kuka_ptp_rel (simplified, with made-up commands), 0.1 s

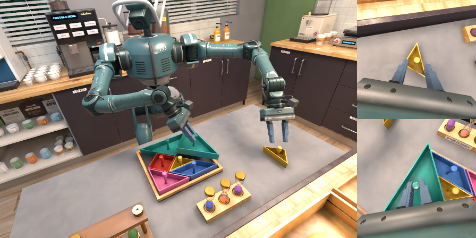R joints 71 11 -73 85 -116 68 10, 523 101 97, 28 47 -84, 87 -50 0, 15. L joints 92 63 -104 79 -91 45 7, 610 417 80, 54 -10 -84, -18 -98 0, 40. Torso joints 360. Base. Camera 1091 -29 561, -83 12 -54, 19 98 -8

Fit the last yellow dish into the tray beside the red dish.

R: PTP_REL {A1 -0.55, A2 0.20, A3 -0.12, A4 -0.16, A5 -0.17, A6 -0.65, A7 -0.31}
R: GRIP(0.0)
L: PTP_REL {A1 -0.64, A2 -0.69, A3 0.02, A4 -0.96, A5 0.21, A6 -0.58, A7 -0.29}
